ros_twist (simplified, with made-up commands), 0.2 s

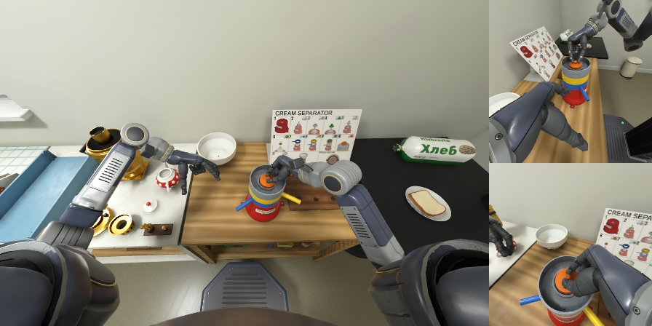R 422 -88 228, -4 57 -82, 100 7 0, 2, tips 17 34 125, 16 58 126, 7 44 66, -10 42 59, -21 41 54. L 392 147 231, -50 -28 -82, -48 87 0, 96, tips 15 12 123, 24 -106 124, 7 -106 125, -10 -40 67, -22 -39 59. Base. Head 0 52. Camera 108 0 712, 61 0 -79, 0 -100 0

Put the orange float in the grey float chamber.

right_twist: {linear: {x: 0.000, y: 0.002, z: -0.020}, angular: {x: 0.00, y: 0.00, z: 0.00}}
right_gripper: {position: 0.000}
right_thumb: {thumb_x: 0.000, thumb_y: 0.000, thumb_z: 0.000}
right_index: {index_x: 0.000, index_y: 0.000, index_z: 0.000}
right_middle: {middle_x: 0.000, middle_y: 0.000, middle_z: 0.000}
right_ring: {ring_x: 0.000, ring_y: 0.000, ring_z: 0.000}
right_little: {little_x: 0.000, little_y: 0.000, little_z: 0.000}
left_twist: {linear: {x: 0.000, y: 0.000, z: 0.000}, angular: {x: 0.00, y: 0.00, z: 0.00}}
left_gripper: {position: 0.096}
left_thumb: {thumb_x: 0.000, thumb_y: 0.000, thumb_z: 0.000}
left_index: {index_x: 0.000, index_y: 0.000, index_z: 0.000}
left_middle: {middle_x: 0.000, middle_y: 0.000, middle_z: 0.000}
left_ring: {ring_x: 0.000, ring_y: 0.000, ring_z: 0.000}
left_little: {little_x: 0.000, little_y: 0.000, little_z: 0.000}
cmd_vel: {linear: {x: 0.000, y: 0.000}, angular: {z: 0.00}}
head: {pan: 0.00, tilt: 0.00}
